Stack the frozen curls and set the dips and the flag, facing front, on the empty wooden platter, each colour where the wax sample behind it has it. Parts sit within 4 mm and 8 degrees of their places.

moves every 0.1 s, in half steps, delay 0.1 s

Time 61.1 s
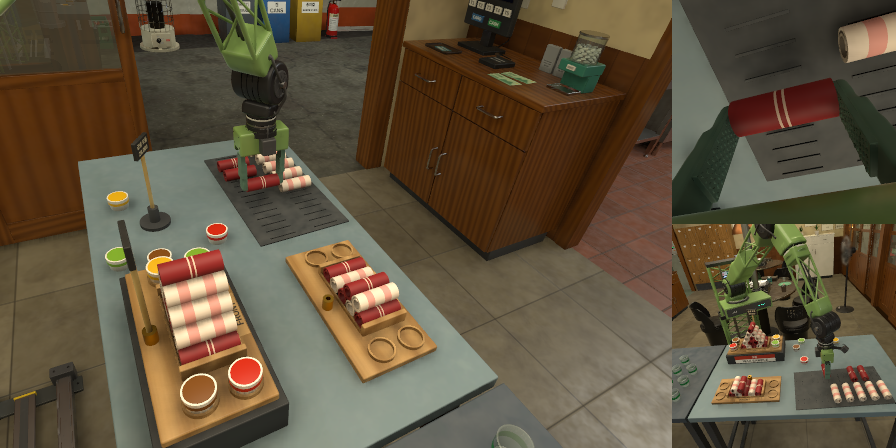C537 R468636462500600500585500552077e442480400

R562476421
R561478420
R561480422497502500500
R562482421
R564484420
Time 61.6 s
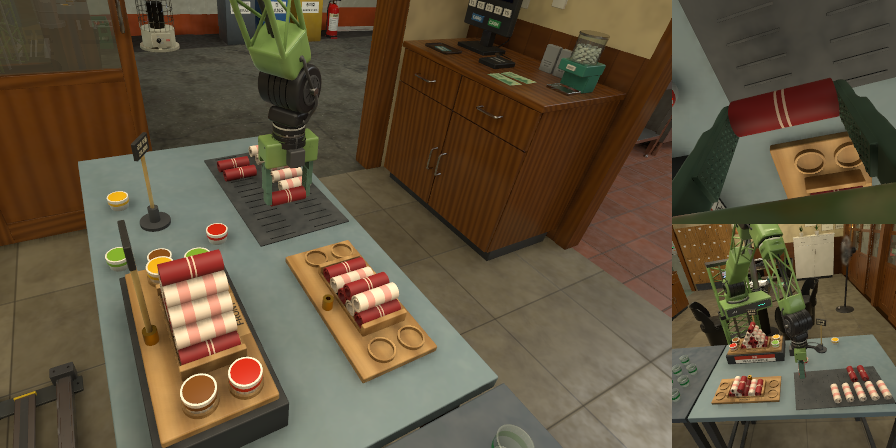C537 R484630440500600500586500551077e454470387

R563484418500502500500
R562488421
R562490421
R564490420
R564492420500502500500
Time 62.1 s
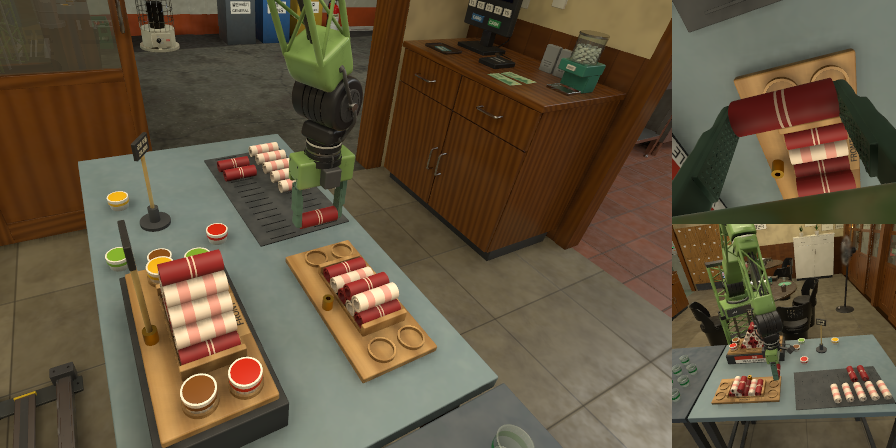C537 R502626418500600500587500550077e467463373

R563496418
R562498421
R554504430
R544510446
R528514465
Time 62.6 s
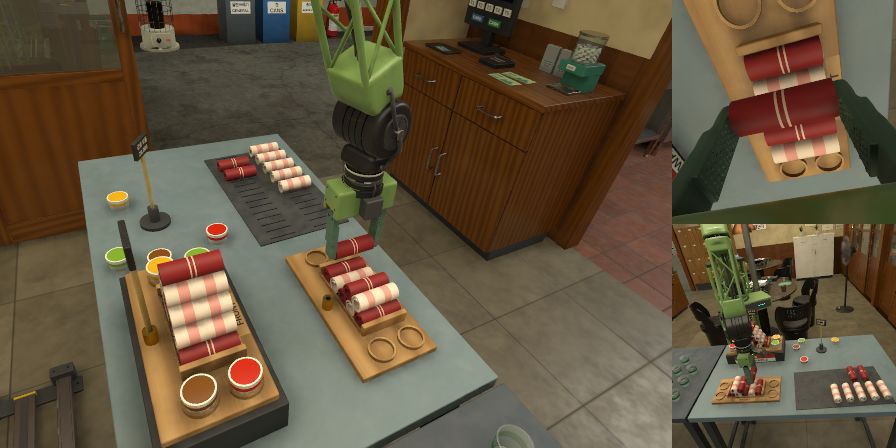C537 R518626397500600501587500549077e480460359

R515516480
R505510493
R502504499
hold
hold
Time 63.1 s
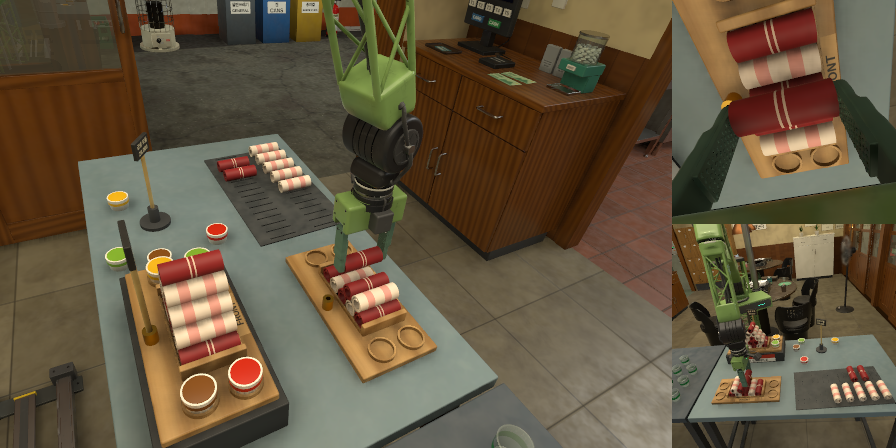C537 R521629394500600500587500549077e485462357

R500512500
R499526498
R502534499
R502532499
R500524500
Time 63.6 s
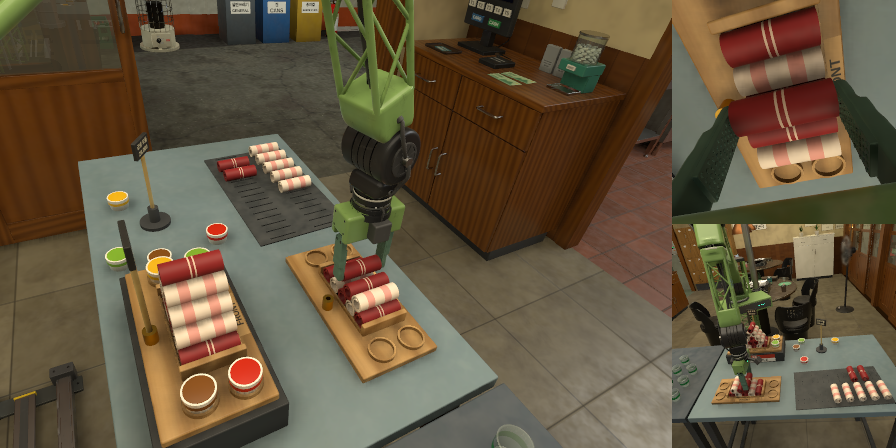C537 R521634393500600500587500549077e487465359

R500520500
R500512500
R500506500500502500509
hold
hold
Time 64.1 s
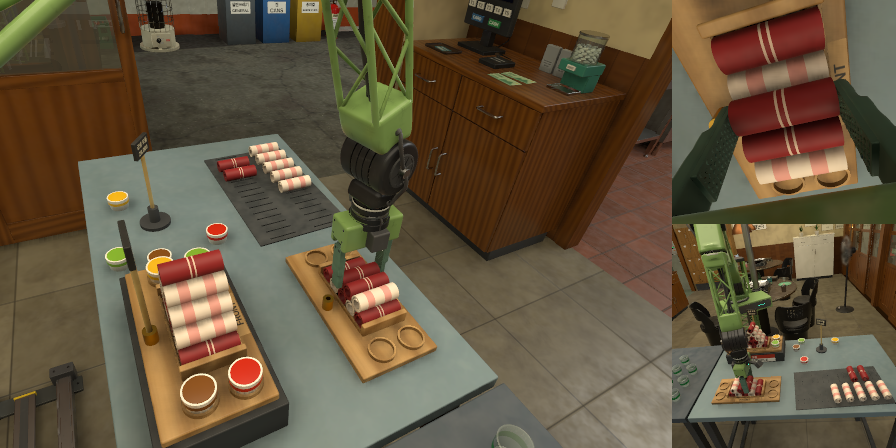C537 R521638393500600500588500548083e488469361

hold
R500496500
R500484500
R498470501500500500507
R494454512
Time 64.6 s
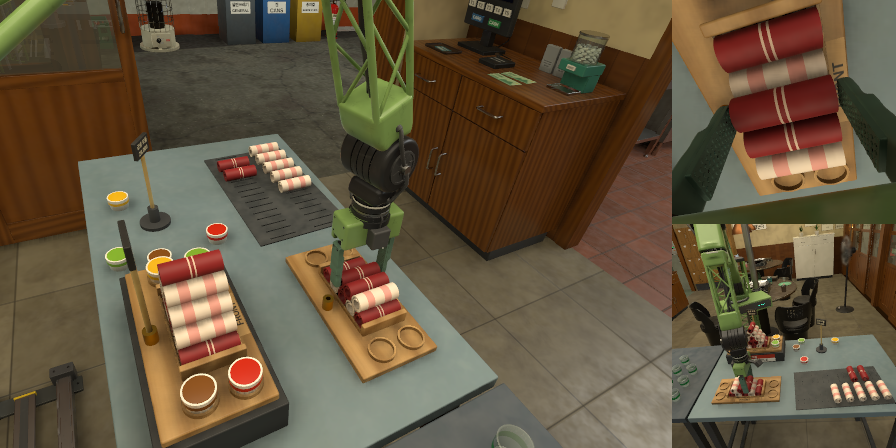C537 R521635393500600500588500548089e487466359

R490446526
R476456553
R466476579500498500500
R460492597
R458496601
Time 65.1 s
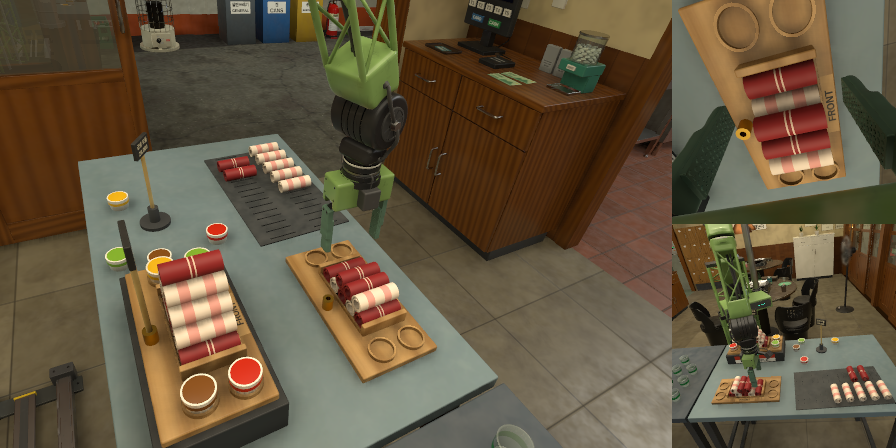C537 R514625410500600500587500549093e476462365

R457498602500498500500
R458502601
R457504599500498500500
R457508599
R458512601502498499500
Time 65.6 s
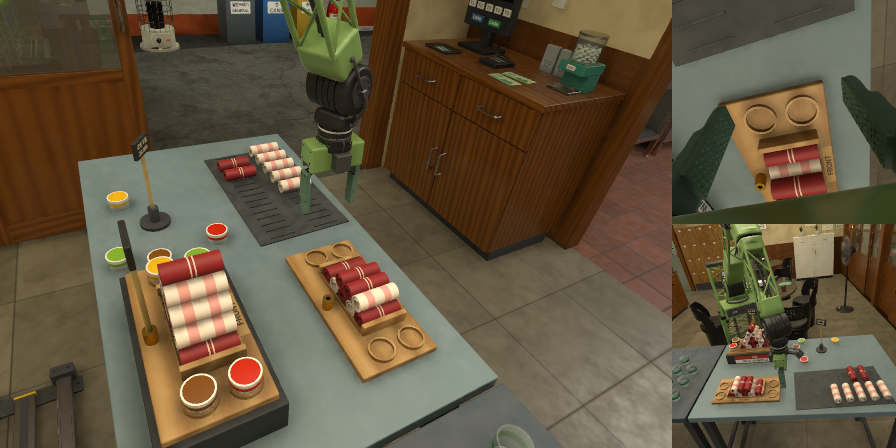C537 R503626435500600499587500550093e467468377

R458512601502496499500
R457516599
R460520600
R458522598501498502500
R459524595
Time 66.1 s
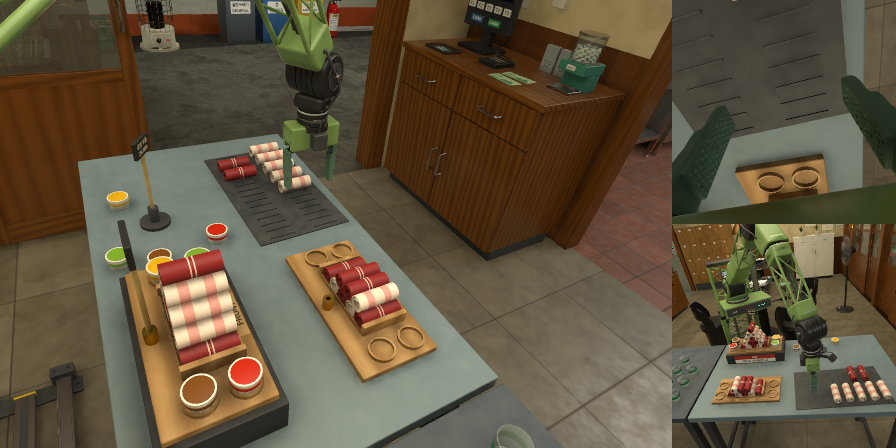C537 R491631465500600499585500552093e456483395

R464528586
R470528571
R479524548502500499500
R489518527
R496510511
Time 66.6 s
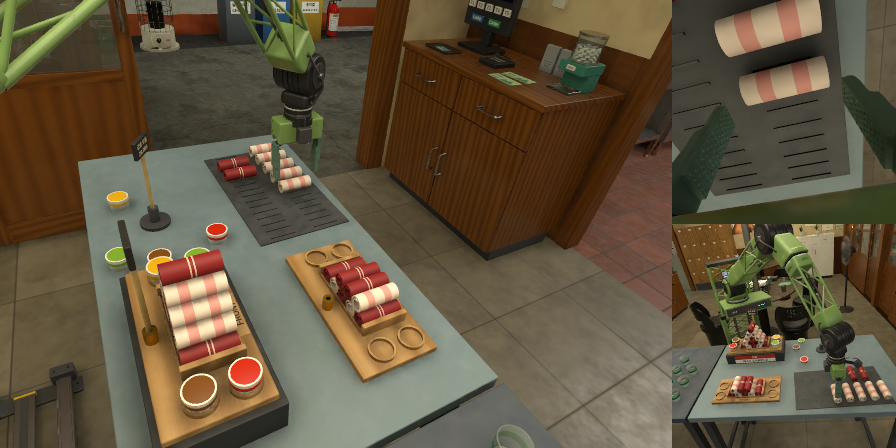C537 R484637482500600499585500552093e451494404

hold
hold
hold
R502516499
R502534499
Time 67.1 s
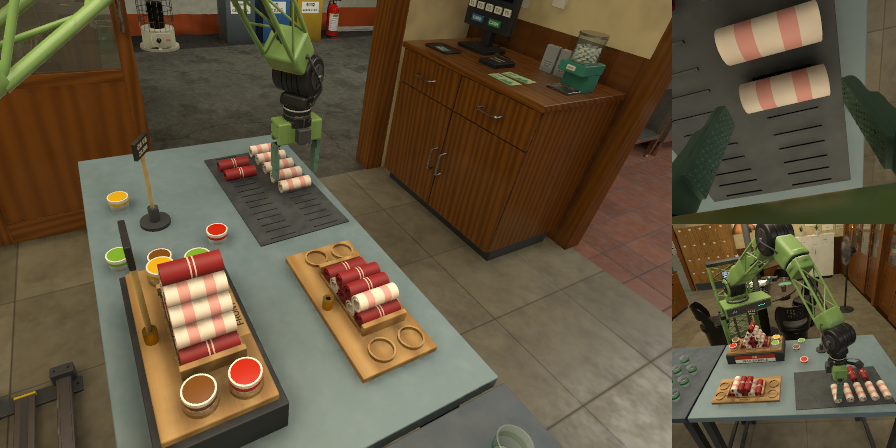C537 R484639482500600500585500552093e451496405

R500540500
R500532500
R500522500
R500516500
R500506500
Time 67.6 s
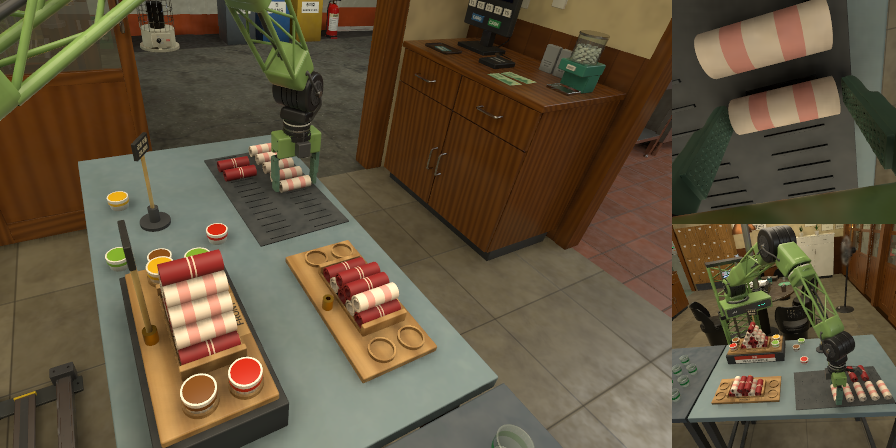C537 R484647482500600500585500552093e451501407

hold
R500500500500500500482
hold
hold
hold
hold
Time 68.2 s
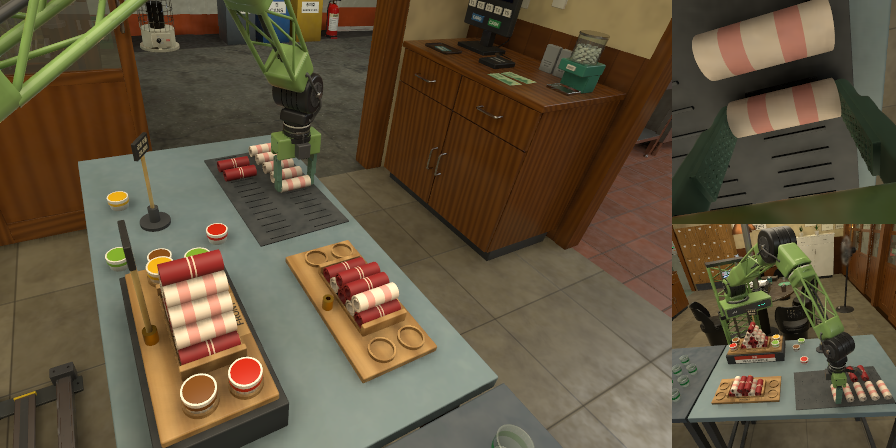C537 R484647482500600500585500552079e452501408

hold
R500496500
R503486495
R507474487
R515464462
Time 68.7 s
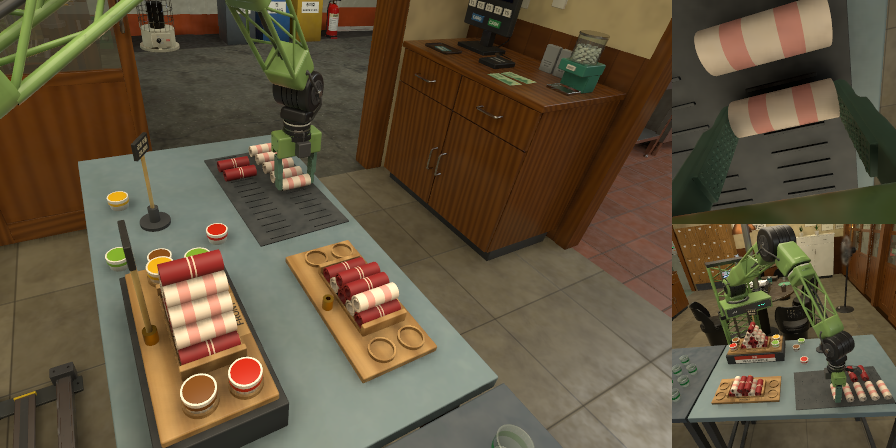C537 R484644481500600500585500552077e452499406

R525460436500502500500
R535458420
R536462411
R538468407
R538468404498502501500
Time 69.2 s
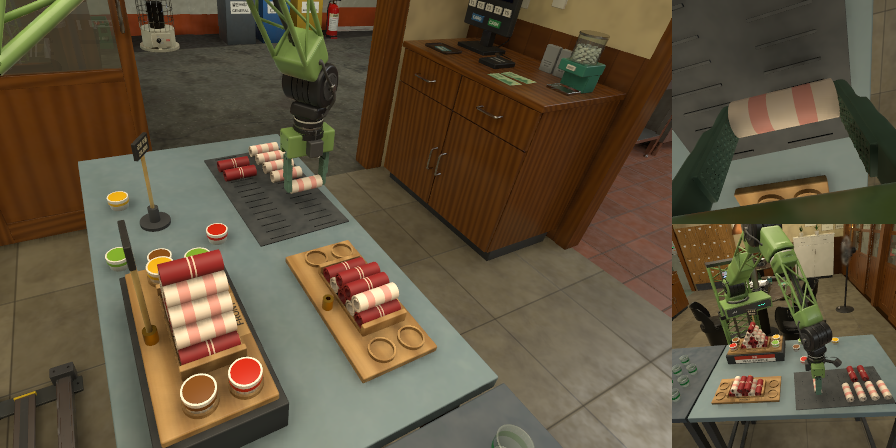C537 R492635462500600500586500552077e457485396

R538472404
R538476404500502500500
R538480404
R540482403498502501500
R540486403
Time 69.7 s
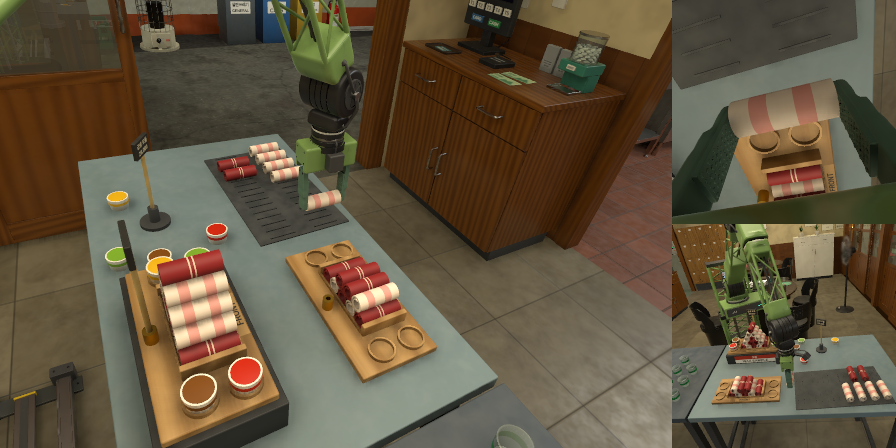C537 R503628435500600501586500550077e465471381

R540488403499502498500
R542490402499502498500
R540494403
R534502415
R527510432
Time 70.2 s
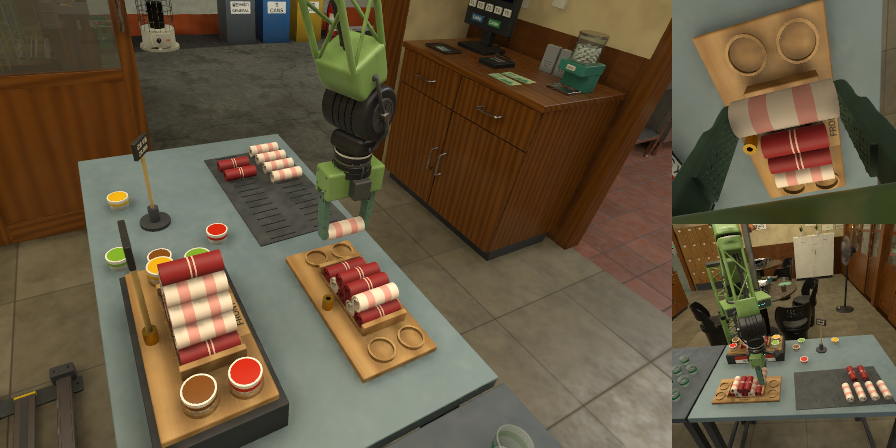C537 R514626409500600500587500549077e475462366

R519516454
R511516476
R504510492
hold
hold
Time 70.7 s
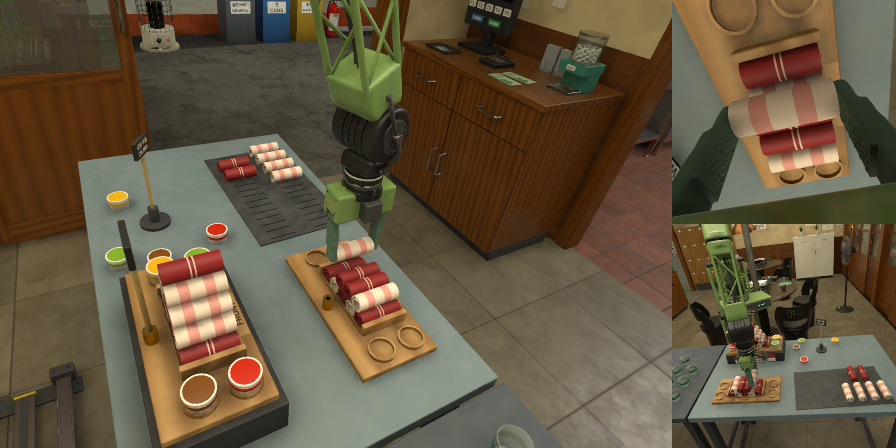C537 R517629400500600500587500549077e481463361

R500500500
R500502500
R500514500
R500526500
R500534500
R500530500
R500526500
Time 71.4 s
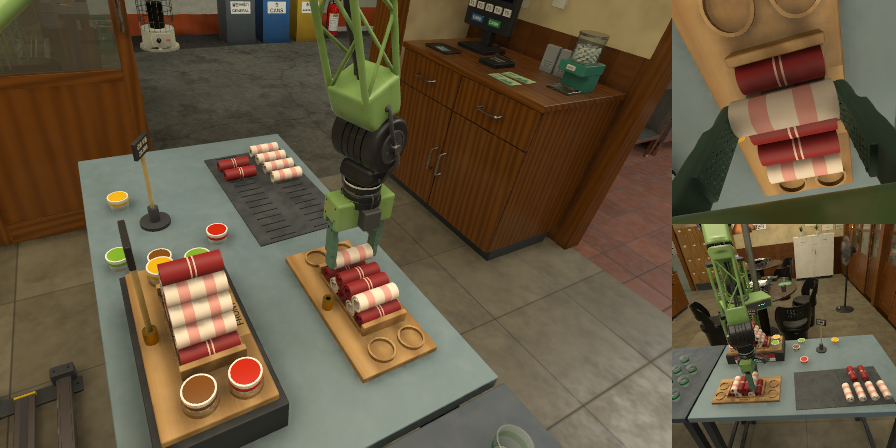C537 R517634400500600500587500549077e483466363

R500520500
R500512500
R500504500500500500509
hold
hold
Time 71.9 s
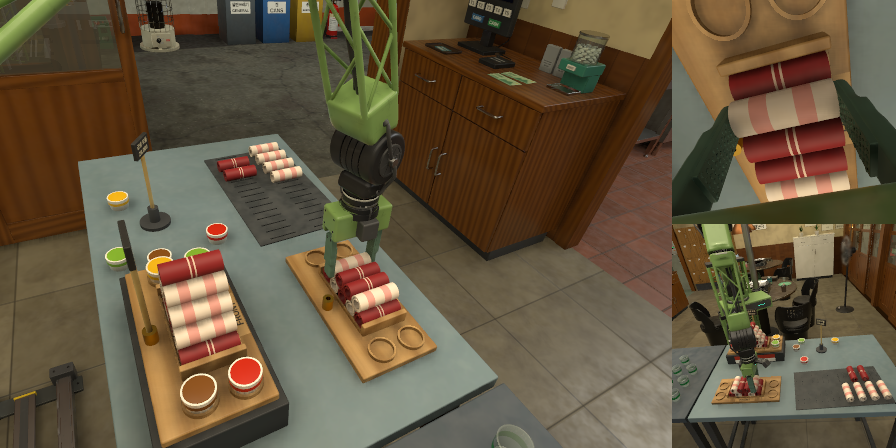C537 R517638400500600500587500549077e485470365

hold
hold
hold
R500498500
R500488500
R500474503
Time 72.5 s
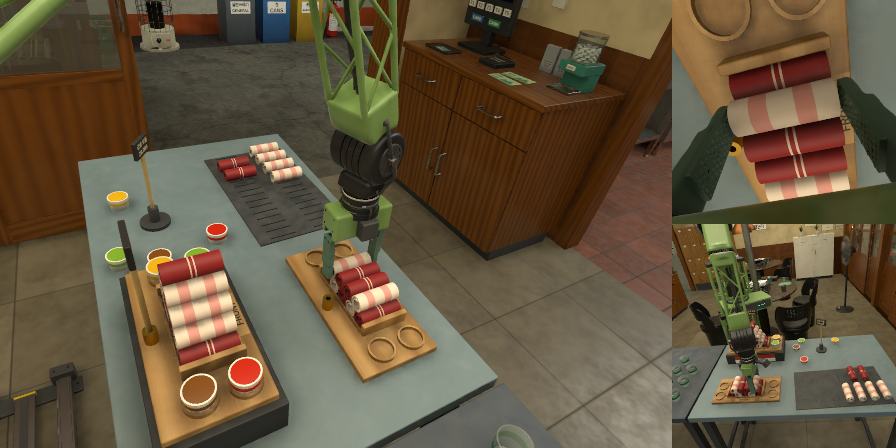C537 R517638400500600500587500549086e485469365

R496454508
R491444520500500500507
R480456545
R469474569
R464490586
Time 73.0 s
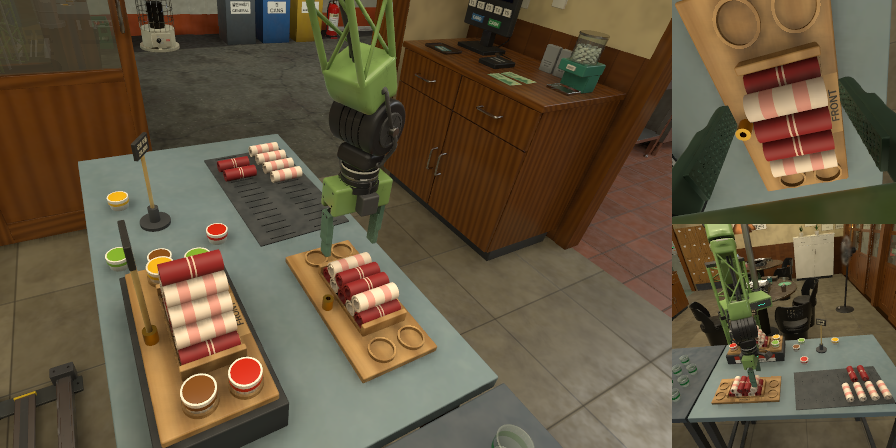C537 R515627405500600500587500549093e478462364

R459494592
R459498595
R459500595
R459502595503498500500
R459504595
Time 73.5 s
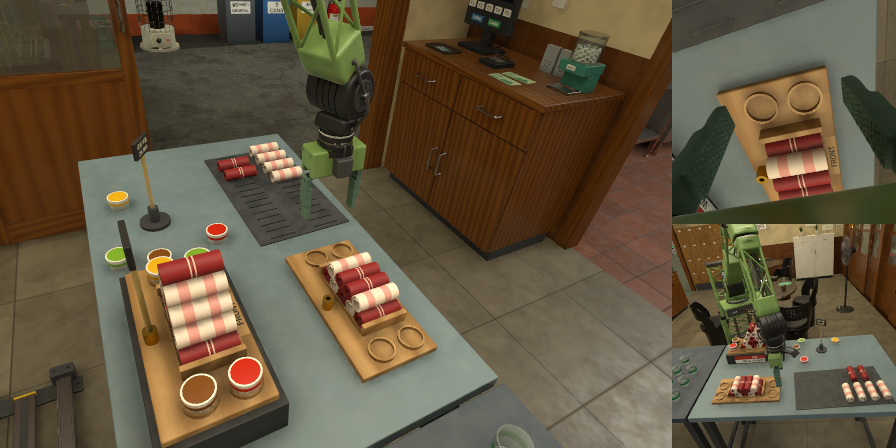C537 R504625430500600499587500549093e467467376

R460506597500498500500
R459508595500498500500
R459514595
R459514595500498500500
R459516595
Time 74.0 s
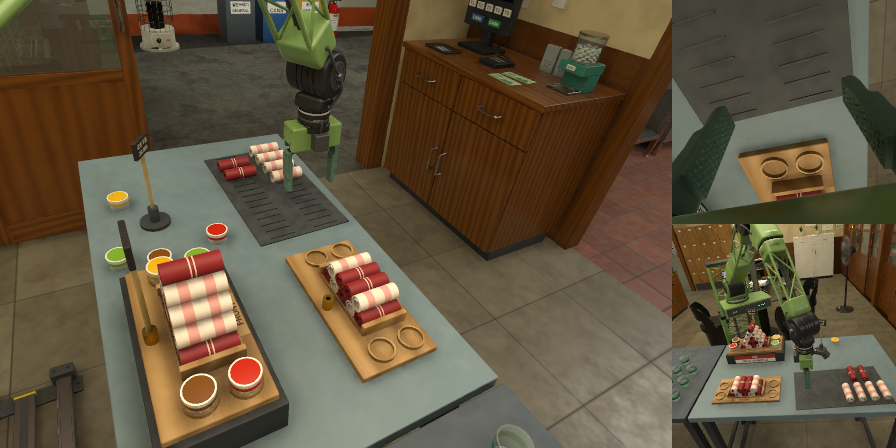C537 R493627457500600500586500551093e457476390

R460518594503498500500
R459522592
R461524591
R465526580
R472526564
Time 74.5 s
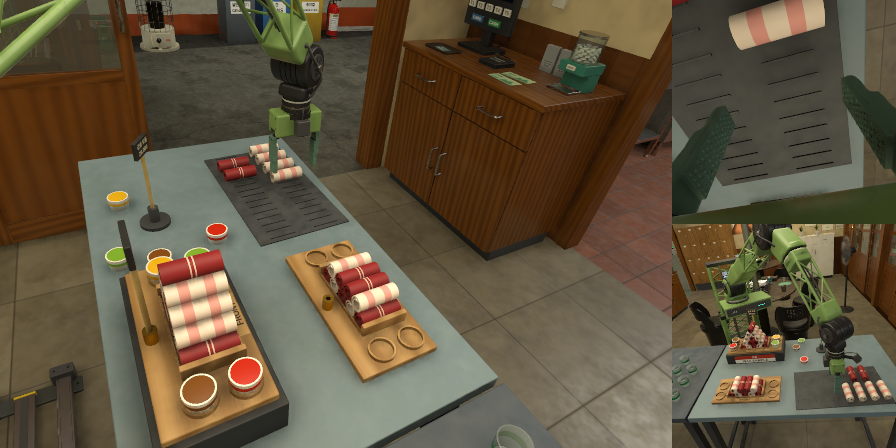C537 R482632482500600500586500552093e449491404

R483522542
R490518523
R496508508
hold
R500500500
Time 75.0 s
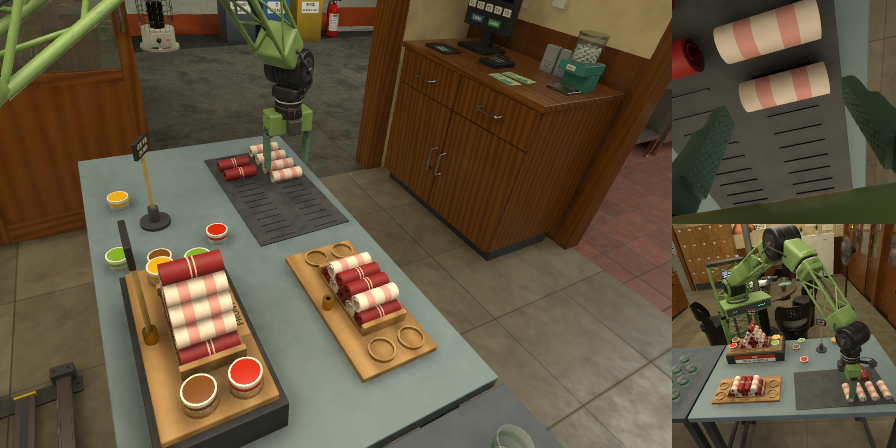C537 R477638493500600500586500552093e446500410

hold
R500504500
R500518500
R500532500
R501538502
R501532502
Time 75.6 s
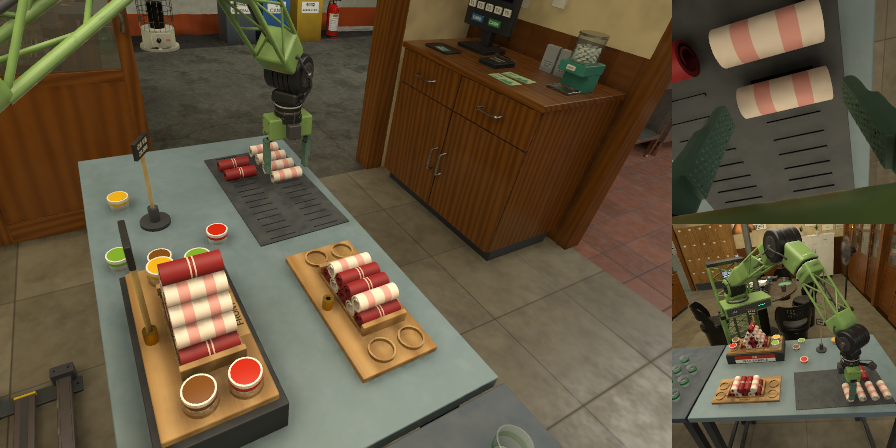C537 R477642493500600500586500552093e446503411

R500524500
R499514498
hold
R500500500
R500500500499500498482
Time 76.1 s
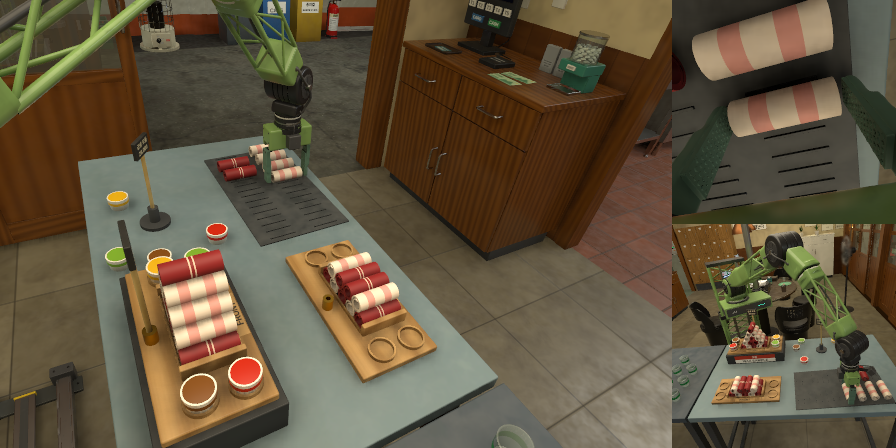C537 R477647493500600500586500552093e447507412

hold
hold
hold
R500498500
R503488495
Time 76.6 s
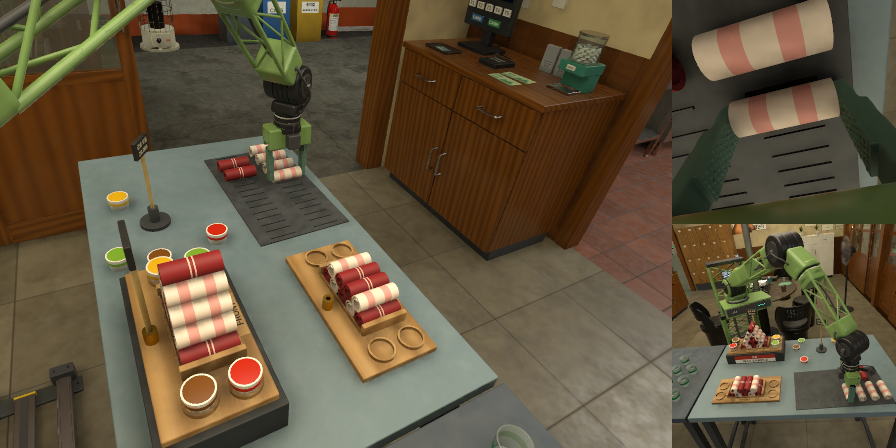C537 R477647493500600500586500552078e446507412

R507474484
R519464456
R531464431
R542464412
R544468405
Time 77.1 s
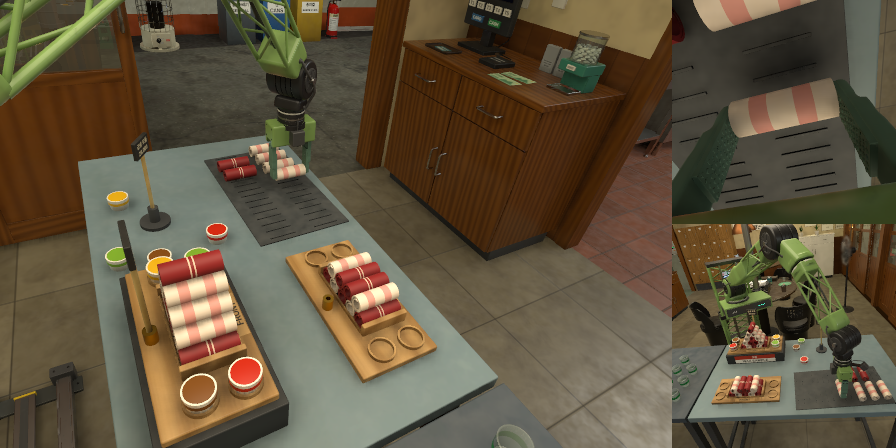C537 R481640484501600500586500552077e449497407

R544472402
R544476402
R546476401498502501500
R543478401
R545480399500502500500
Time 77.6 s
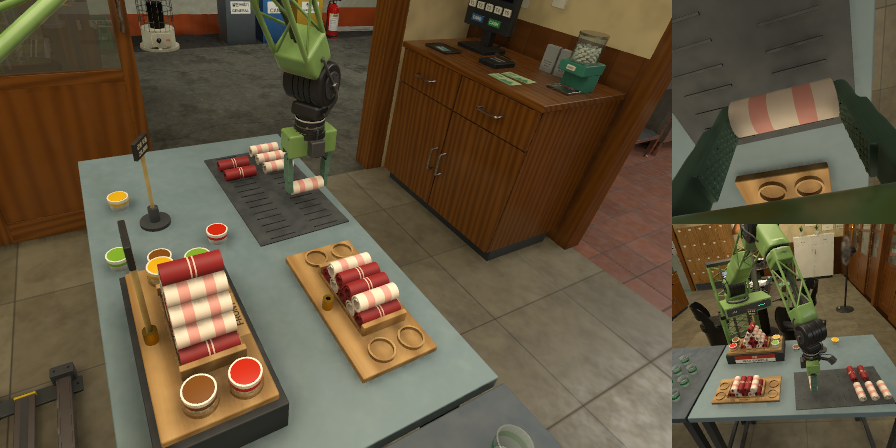C537 R493633457500600500586500551077e459480392

R546480401
R546482401
R546486401498502501500
R545488399
R545488399
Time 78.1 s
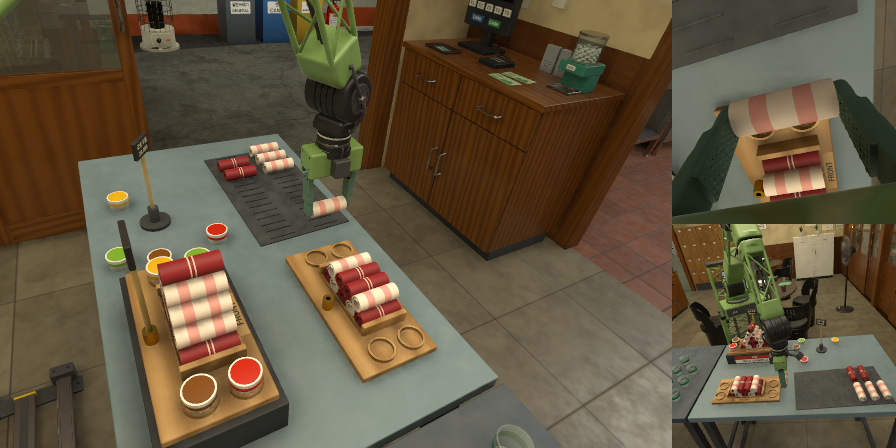C537 R506628430500600501587500550077e469468377

R545492399499502498500
R546494401
R545494399
R545498399
R541502410
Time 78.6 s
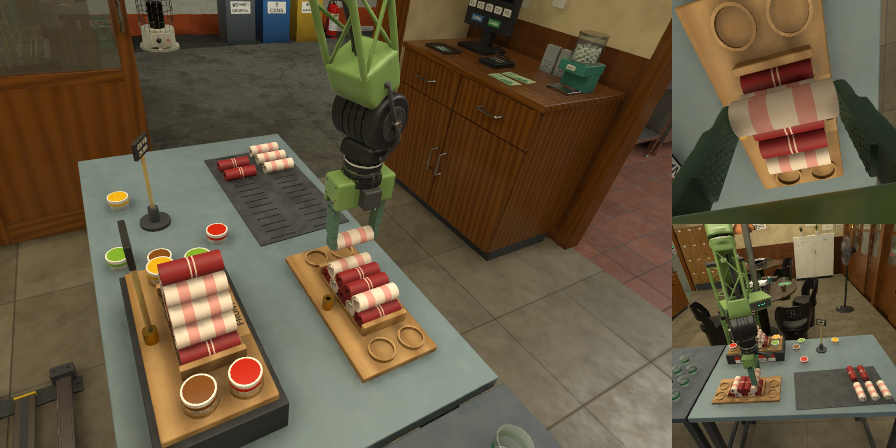C537 R518625402500600500587499549077e480461360

R535506425
R522510448
R514512470
R506508488
hold
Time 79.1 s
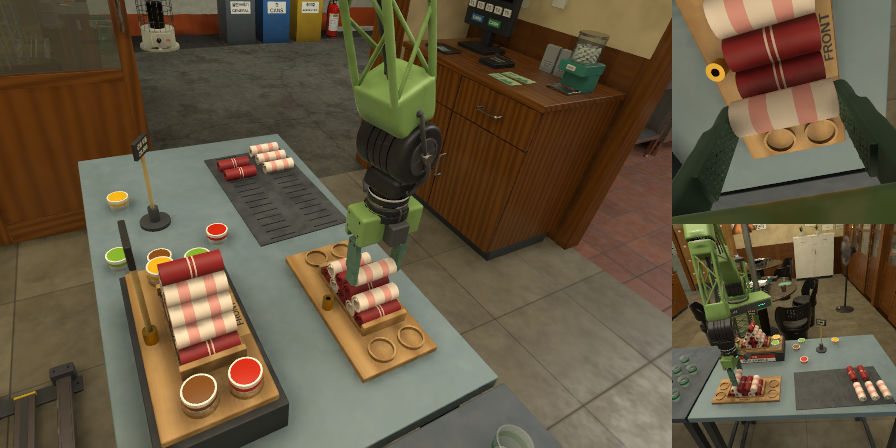C537 R526628384500600500587500549077e489460350

hold
R500512500498502501500
R502522499
R502520499
R500510500
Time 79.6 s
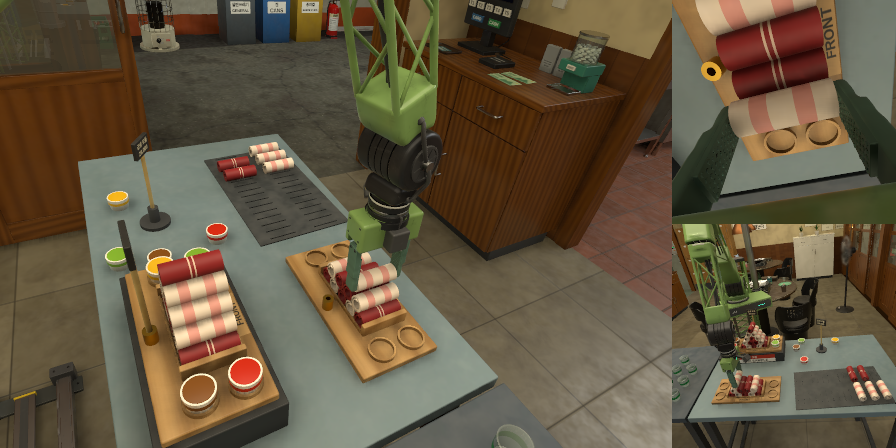C537 R526630384500600499588500548077e490462351

hold
R500502500502500499509
hold
R500500500500500500500
hold
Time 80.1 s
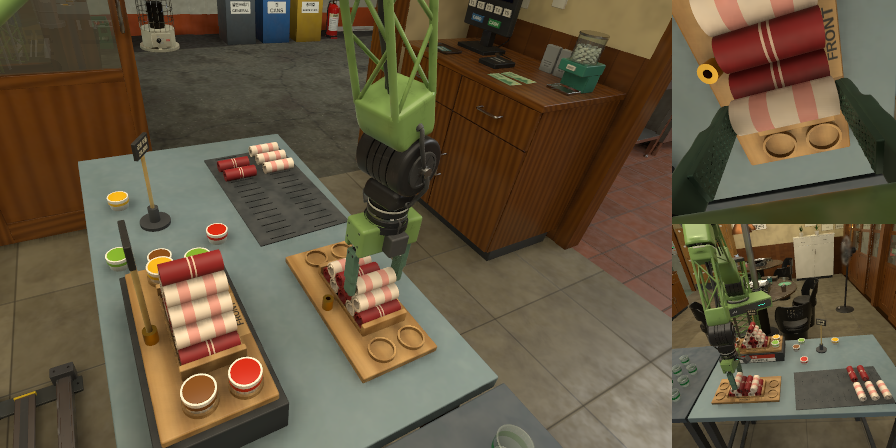C537 R526631383500600500588500548086e491463352

R500498500
R500486500
R498470501
R492454509
R482446522500500500507
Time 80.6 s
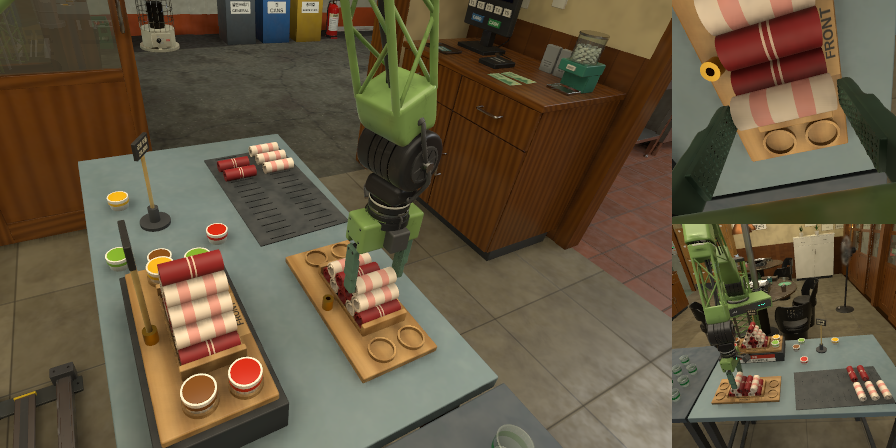C537 R526628384500600500588500548086e489461351

R467462548
R450482569
R439496583
R436498586
R434502587500498500500
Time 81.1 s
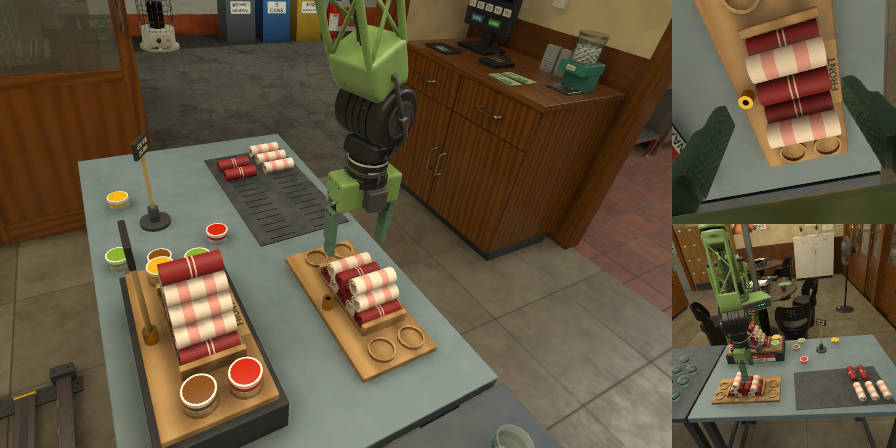C537 R516620398500600500588500548093e477456357

R435504588
R435504588
R436506586501498502500
R436510586
R434510587
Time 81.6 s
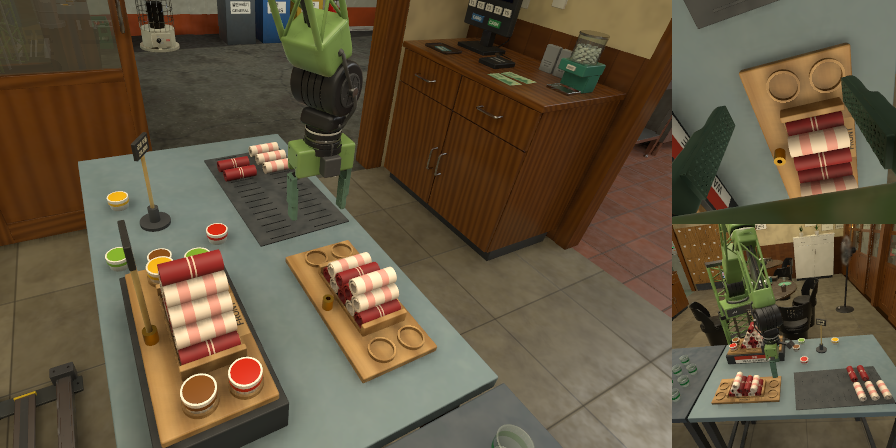C537 R498621422500600500587500549093e464459372

R434510587500498500500
R437512587
R437516587
R434516587
R433518585500498500500
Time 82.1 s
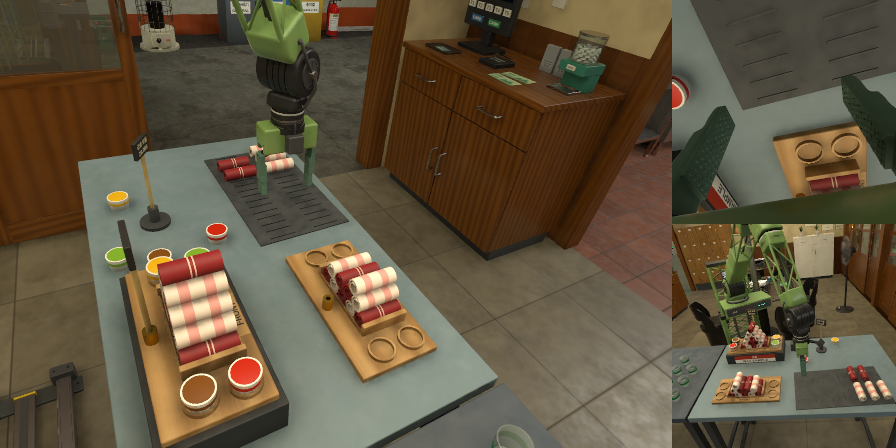C537 R478625449500600499586500550093e448469389

R436518586
R438520586503498500500
R437522584503498500500
R436524586
R437526584
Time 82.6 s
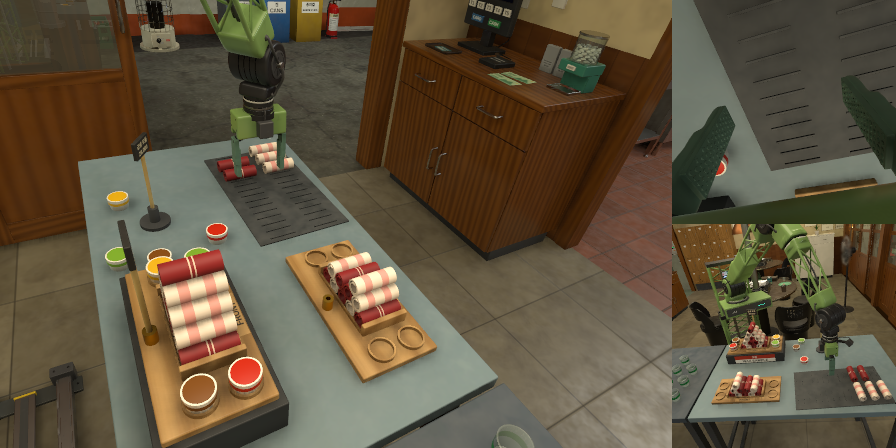C537 R460630472500600500586500552093e435481403

R444526574
R455526562
R470522540
R483518524
R493510508
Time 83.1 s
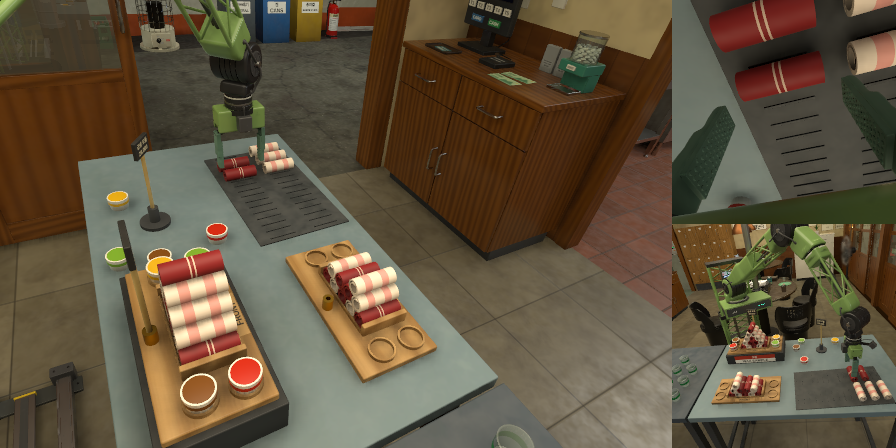C537 R449637488500600500585500552093e428490410

R498504504
R500498500
hold
R500502500
R500516500
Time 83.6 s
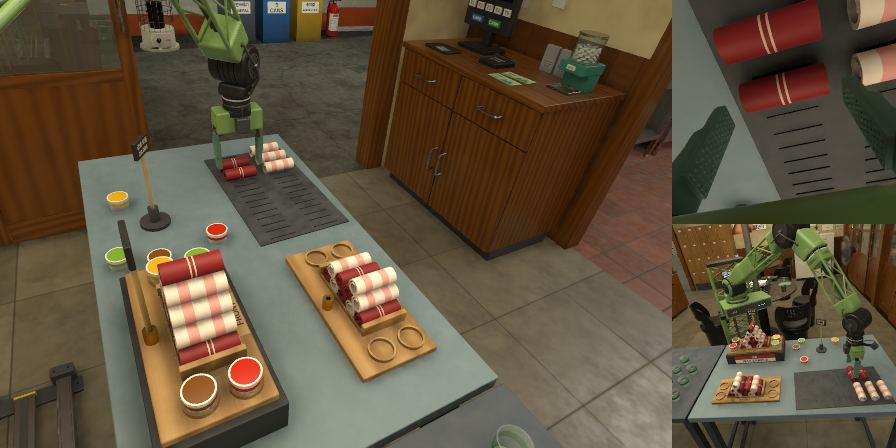C537 R448638489500600500586500552093e427492411

R500532500
R500538500
R500534500
R500524500
R500514500
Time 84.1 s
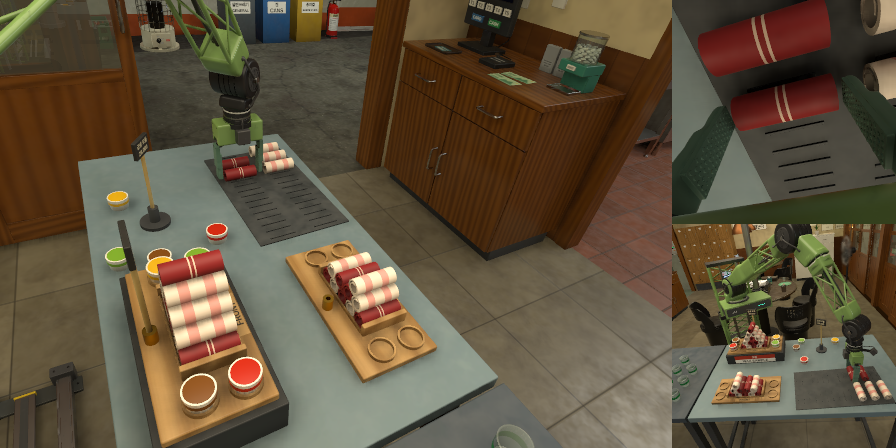C537 R448646489500600500586500552093e428497413

R500504500
hold
R500502500500500500482
R500500500
hold
hold
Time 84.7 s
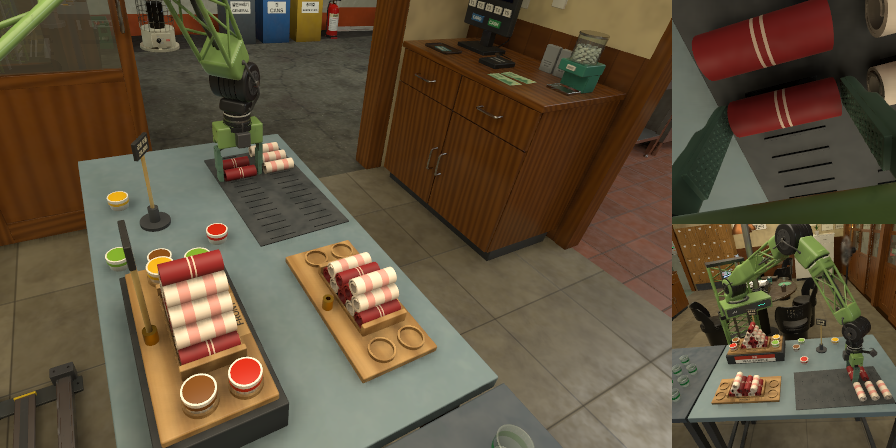C537 R448647489500600500586500552081e428498414

hold
hold
R500498500
R503488495
R510476487
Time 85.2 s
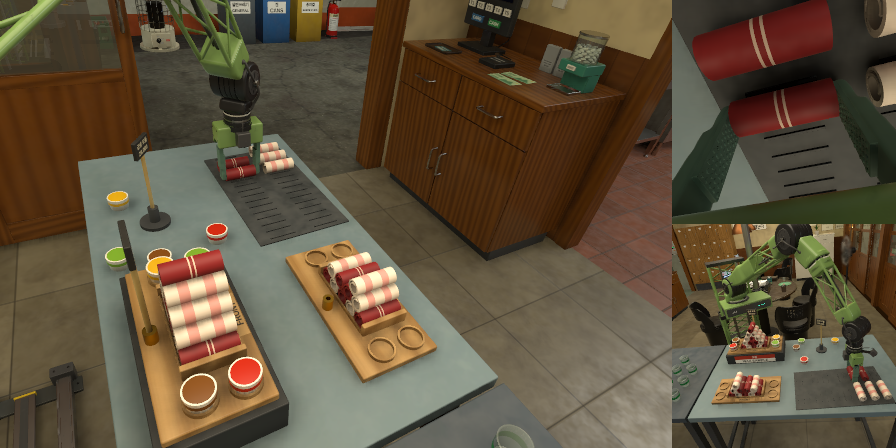C537 R448646489500600500585500552077e428497414

R526464466
R543460445
R555462427
R558466422
R561470420
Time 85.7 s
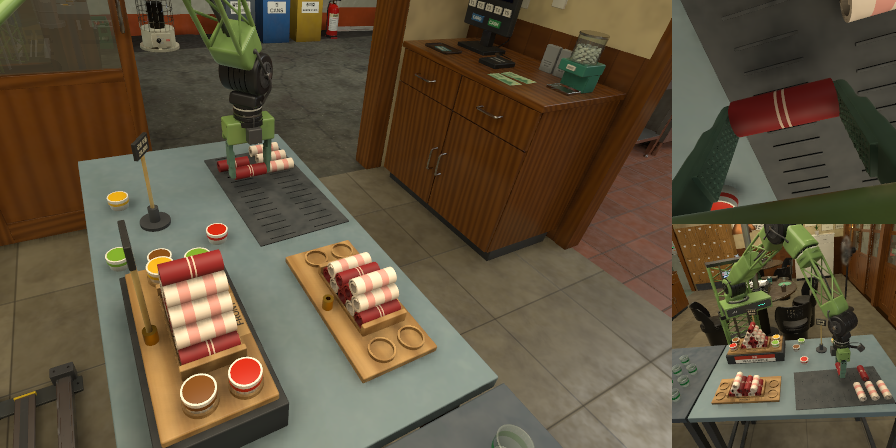C537 R458637476500600501586500552077e434486406

R563470418
R563472418
R563474418498502501500
R561476417
R563476416499502498500
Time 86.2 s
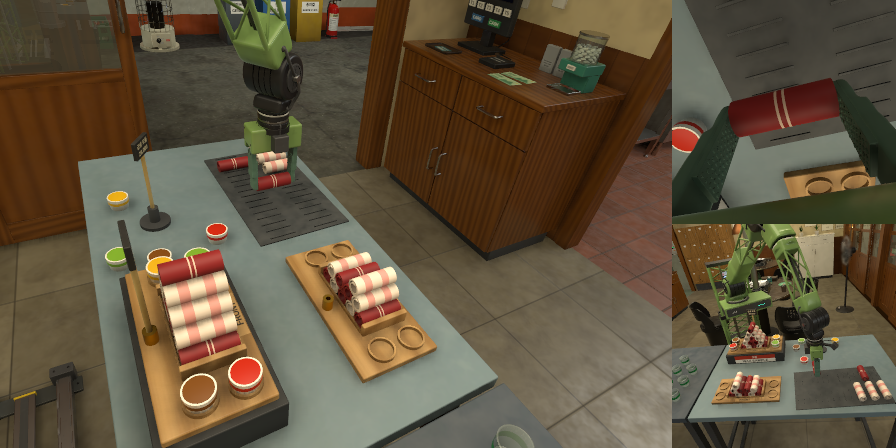C537 R475630453499600500586500551077e446473393

R564476417
R564478417
R564482417498502501500
R564484417
R563484416500502500500
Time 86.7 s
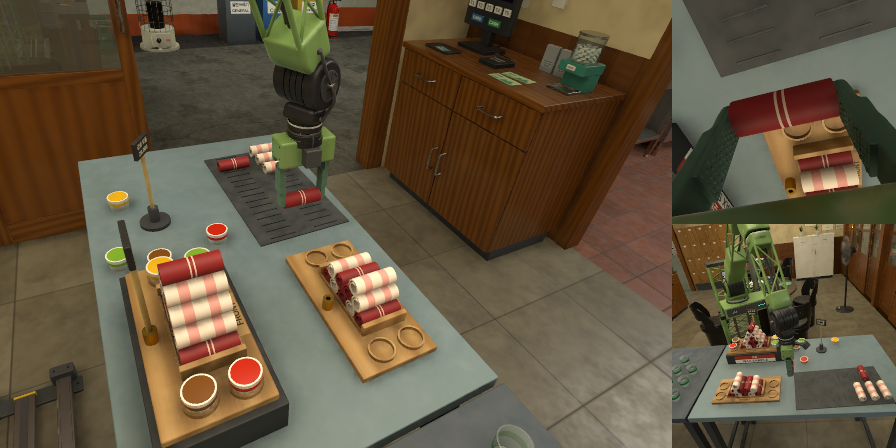C537 R494623428500600500587500550077e462462376

R563486416
R564488417
R564490417
R563490416
R561494417499502498500
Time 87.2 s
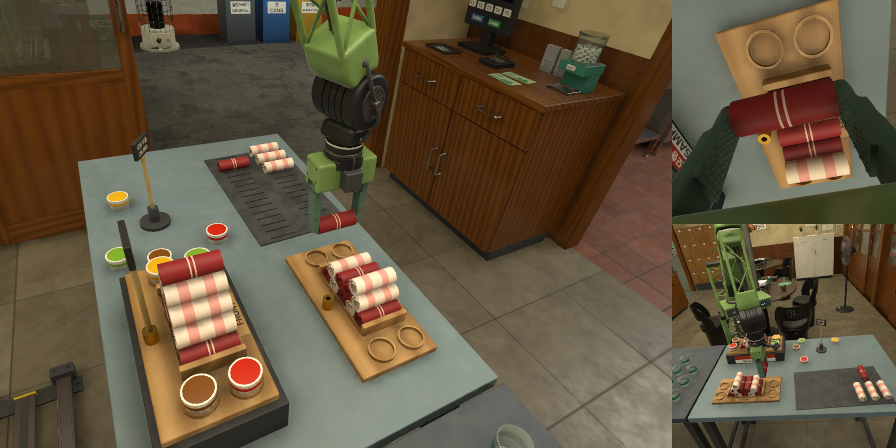C537 R510620407500600501587500549077e472457364

R556500426
R547506441
R531512459
R515514477
R507510492
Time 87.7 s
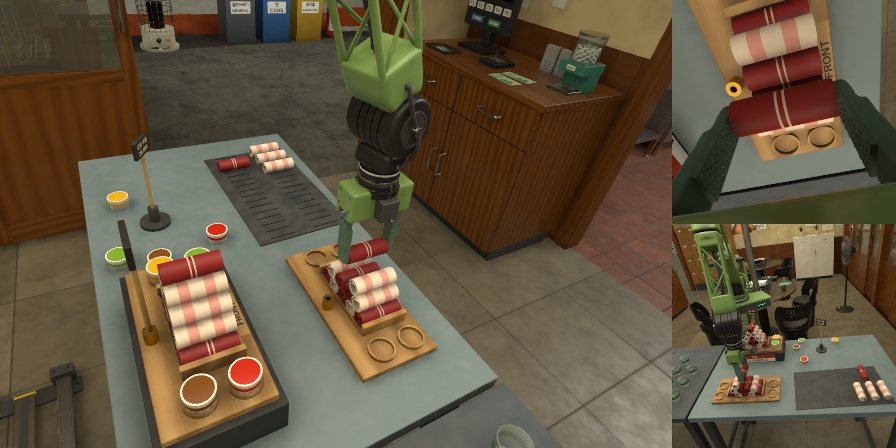C537 R522622390500600500587500549077e483457352

hold
hold
hold
R500512500
R500526500
R500532500
